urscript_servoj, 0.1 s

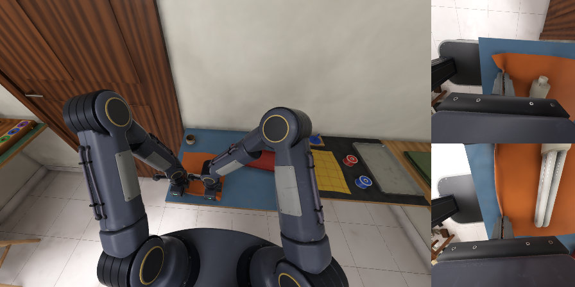R joints -27 61 13 109 -54 35 -3, 343 50 13, 1 0 -100, 100 -2 1, 2. L joints -5 41 -9 128 -55 17 -39, 347 193 13, 1 0 -100, 100 -3 1, 2. Torso joints 517. Base. Camera 49 7 747, 64 5 -76, 8 -100 0
servoj([-0.4749, 1.0585, 0.2257, 1.8986, -0.9373, 0.6195, -0.0554]) # right
rq_move(250) # right
servoj([-0.0957, 0.7241, -0.1500, 2.2266, -0.9655, 0.3027, -0.6760]) # left
rq_move(250) # left
set_torso([0.517])
set_base([0.000, 0.000, 0.0000])

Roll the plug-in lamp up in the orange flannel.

servoj([-0.4690, 1.0715, 0.2256, 1.8947, -0.9347, 0.6183, -0.0606]) # right
rq_move(255) # right
servoj([-0.0875, 0.7329, -0.1461, 2.2231, -0.9615, 0.3066, -0.6815]) # left
rq_move(255) # left
set_torso([0.516])
set_base([0.000, 0.000, 0.0006])
